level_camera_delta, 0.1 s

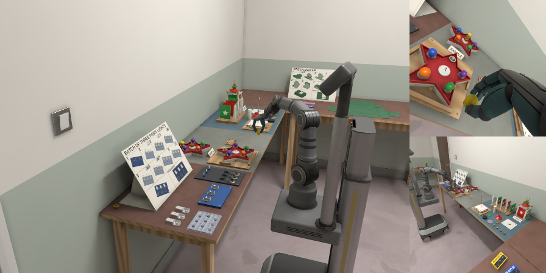R 306 694 1845, 0 100 0, -81 0 59, 18, tips 12 23 104, 20 54 105, 5 53 105. Base. Camera 1640, 0 37 93, 100 1 0

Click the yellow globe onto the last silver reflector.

R488503501500500500485t501513496i499493498m500495498 B500500500
